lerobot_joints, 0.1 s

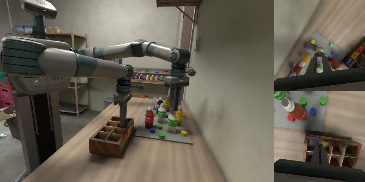R joints 91 -2 -99 81 -88 81 -120, 574 135 858, 0 0 -100, 40 -92 0, 3. L joints 104 30 -116 61 -70 80 5, 763 309 937, 0 0 -100, -36 -93 0, 19. Torso joints 650. Base. Camera 978 -325 1180, -56 79 -24, 81 59 4
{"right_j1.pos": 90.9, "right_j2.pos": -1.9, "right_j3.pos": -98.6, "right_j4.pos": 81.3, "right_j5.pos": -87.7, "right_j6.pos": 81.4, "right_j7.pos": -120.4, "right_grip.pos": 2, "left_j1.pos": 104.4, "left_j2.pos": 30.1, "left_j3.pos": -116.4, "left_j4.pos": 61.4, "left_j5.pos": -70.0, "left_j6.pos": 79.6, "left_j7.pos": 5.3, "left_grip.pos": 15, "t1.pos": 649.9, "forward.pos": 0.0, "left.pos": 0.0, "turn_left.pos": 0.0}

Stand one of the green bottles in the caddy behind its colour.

{"right_j1.pos": 90.7, "right_j2.pos": -2.0, "right_j3.pos": -98.9, "right_j4.pos": 81.3, "right_j5.pos": -88.1, "right_j6.pos": 81.1, "right_j7.pos": -120.3, "right_grip.pos": 0, "left_j1.pos": 104.0, "left_j2.pos": 30.0, "left_j3.pos": -116.3, "left_j4.pos": 61.1, "left_j5.pos": -69.8, "left_j6.pos": 79.5, "left_j7.pos": 5.0, "left_grip.pos": 0, "t1.pos": 649.4, "forward.pos": 0.0, "left.pos": -0.1, "turn_left.pos": 0.0}
